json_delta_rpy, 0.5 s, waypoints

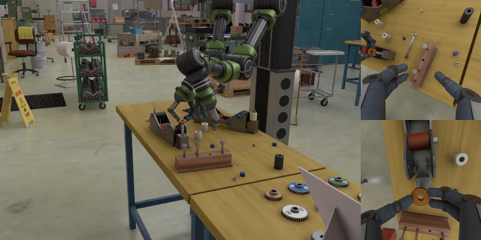R 527 276 124, 9 1 -100, -99 -9 -9, 25, tips 0 -22 130, 12 19 131, -12 21 131. L 530 536 201, -28 -36 -89, -20 93 -31, 54, tips 0 36 145, 12 -34 147, -12 -35 146. Base. Camera 1073 1641 595, -35 -89 -30, -93 37 0

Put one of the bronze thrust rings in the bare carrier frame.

{"right": {"position": {"x": 0.1, "y": 0.0, "z": 0.1}, "grip": 0.08, "thumb": {"thumb_x": 0.0, "thumb_y": 10.8, "thumb_z": -5.0}, "index": {"index_x": 0.0, "index_y": -7.2, "index_z": -3.8}, "middle": {"middle_x": 0.0, "middle_y": -8.1, "middle_z": -3.2}}, "left": {"position": {"x": -175.6, "y": 62.3, "z": -112.9}, "rotation": {"roll": 6.2, "pitch": 33.6, "yaw": -6.5}, "thumb": {"thumb_x": 0.0, "thumb_y": 0.3, "thumb_z": 0.0}, "index": {"index_x": 0.0, "index_y": -0.4, "index_z": 0.0}, "middle": {"middle_x": 0.0, "middle_y": 0.5, "middle_z": 0.1}}}
